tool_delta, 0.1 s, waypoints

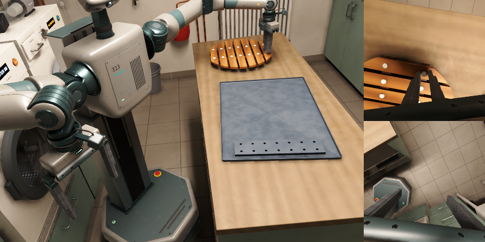R -289 548 463, 0 100 0, -56 0 -83, 128. L 396 730 1546, 0 100 0, 31 0 -95, 22. Base. Camera 791, -7 60 79, 99 12 0

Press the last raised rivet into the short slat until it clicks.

R500500500500500500500 L500500492500500499485 B500500500
